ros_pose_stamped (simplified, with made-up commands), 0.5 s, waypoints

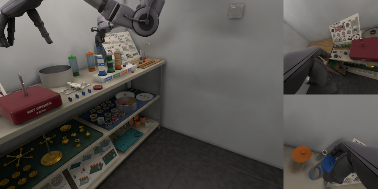R 398 -623 1006, 0 -1 -100, 33 -94 0, 51, tips 15 15 124, 24 81 126, 5 81 125, -11 40 62, -27 38 56. L 553 285 1184, 0 0 -100, -100 0 0, 96, tips 15 12 123, 26 -105 124, 5 -106 125, -16 -106 122, -40 -102 103. Base. Camera 301 899 1252, -15 -89 -42, -98 17 -3
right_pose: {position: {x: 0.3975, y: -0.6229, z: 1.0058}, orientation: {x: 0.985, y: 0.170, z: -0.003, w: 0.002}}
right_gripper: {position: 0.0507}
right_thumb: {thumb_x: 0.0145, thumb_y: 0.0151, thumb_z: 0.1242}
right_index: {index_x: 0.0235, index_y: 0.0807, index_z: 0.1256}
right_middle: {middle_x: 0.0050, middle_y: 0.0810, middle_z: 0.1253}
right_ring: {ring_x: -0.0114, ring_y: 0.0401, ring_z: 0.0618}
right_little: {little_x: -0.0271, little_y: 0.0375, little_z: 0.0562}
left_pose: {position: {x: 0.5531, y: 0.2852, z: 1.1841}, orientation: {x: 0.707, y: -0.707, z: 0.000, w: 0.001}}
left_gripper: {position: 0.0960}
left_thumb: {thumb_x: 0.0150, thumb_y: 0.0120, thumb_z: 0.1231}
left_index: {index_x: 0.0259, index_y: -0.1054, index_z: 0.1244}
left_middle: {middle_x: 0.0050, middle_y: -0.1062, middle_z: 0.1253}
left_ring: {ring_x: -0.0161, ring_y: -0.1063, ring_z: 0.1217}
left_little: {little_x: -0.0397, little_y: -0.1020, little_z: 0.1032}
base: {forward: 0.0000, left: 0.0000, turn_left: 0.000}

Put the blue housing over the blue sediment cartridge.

right_pose: {position: {x: 0.3934, y: -0.5245, z: 1.0796}, orientation: {x: 0.957, y: 0.290, z: -0.002, w: -0.002}}
right_gripper: {position: 0.0359}
right_thumb: {thumb_x: 0.0162, thumb_y: 0.0382, thumb_z: 0.1200}
right_index: {index_x: 0.0227, index_y: 0.0679, index_z: 0.1243}
right_middle: {middle_x: 0.0050, middle_y: 0.0678, middle_z: 0.1223}
right_ring: {ring_x: -0.0114, ring_y: 0.0411, ring_z: 0.0574}
right_little: {little_x: -0.0271, little_y: 0.0386, little_z: 0.0528}
left_pose: {position: {x: 0.5533, y: 0.2853, z: 1.1841}, orientation: {x: 0.707, y: -0.707, z: 0.000, w: 0.001}}
base: {forward: 0.0000, left: -0.0002, turn_left: 0.000}
